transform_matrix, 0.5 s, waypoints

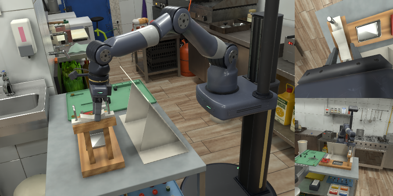R 692 236 1090, 21 0 -98, 1 -100 0, 42. Base. Camera 722 1129 1556, -22 -87 -43, -96 28 -8
matrix: 0.979 0.007 0.205 0.692 0.008 -1.000 -0.001 0.236 0.205 0.003 -0.979 1.090; gripper: 0.042
base: 0.000 0.000 0.000

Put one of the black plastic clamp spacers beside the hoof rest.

matrix: 0.978 0.007 0.207 0.691 0.008 -1.000 -0.001 0.236 0.207 0.002 -0.978 1.114
